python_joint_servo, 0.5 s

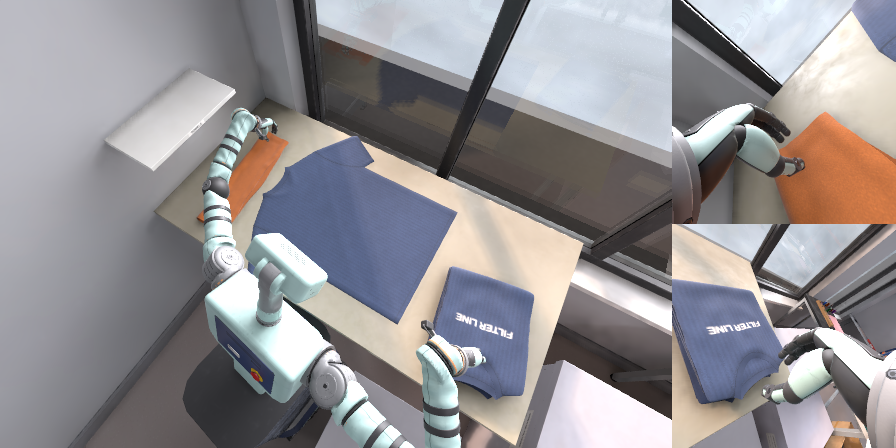R joints -55 92 118 126 146 -142 128, 354 -442 242, 0 0 -100, 68 -73 0, 43, tips 13 12 104, 18 67 105, 3 67 105. L joints 70 75 -20 45 95 -78 12, 670 603 46, 3 0 -100, -99 -16 -2, 35, tips 13 -15 105, 18 -64 105, 3 -63 105. Torso joints 91. Base. Camera 109 -282 1151, 33 32 -89, 64 -76 -3
right.servo_j([-0.961, 1.601, 2.065, 2.198, 2.540, -2.475, 2.226])
right.gripper.move(0.043)
right.move_thumb(0.013, 0.012, 0.104)
right.move_index(0.018, 0.067, 0.105)
right.move_middle(0.003, 0.067, 0.105)
left.servo_j([1.221, 1.303, -0.349, 0.789, 1.663, -1.358, 0.202])
left.gripper.move(0.035)
left.move_thumb(0.013, -0.015, 0.105)
left.move_index(0.018, -0.064, 0.105)
left.move_middle(0.003, -0.063, 0.105)
torso.move(0.091)
base.move(0.000, 0.000, 0.000)

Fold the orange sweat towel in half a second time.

right.gripper.move(0.042)
left.servo_j([1.195, 1.292, -0.345, 0.793, 1.651, -1.318, 0.188])
left.gripper.move(0.036)
left.move_thumb(0.013, -0.016, 0.105)
left.move_index(0.018, -0.063, 0.105)
